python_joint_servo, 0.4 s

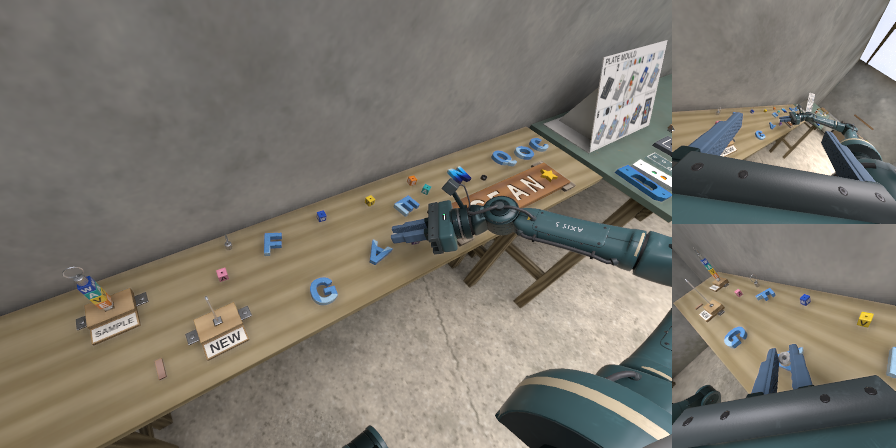R joints 37 100 -57 108 -27 31 -70, 446 -385 82, 62 58 -53, 63 -77 -9, 16. L joints 21 53 23 130 -59 66 5, 352 203 339, 37 -93 -7, -85 -37 38, 110. Torso joints 288. Base. Camera 218 28 632, 46 -44 -77, -61 -79 9
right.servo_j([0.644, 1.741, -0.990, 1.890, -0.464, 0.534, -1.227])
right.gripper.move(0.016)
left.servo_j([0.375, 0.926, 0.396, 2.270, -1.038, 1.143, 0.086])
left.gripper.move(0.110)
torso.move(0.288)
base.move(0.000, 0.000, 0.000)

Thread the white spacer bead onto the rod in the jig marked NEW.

right.servo_j([0.747, 1.429, -0.862, 1.859, -0.877, 0.688, -0.863])
right.gripper.move(0.010)
left.servo_j([0.372, 0.924, 0.398, 2.270, -1.038, 1.145, 0.084])
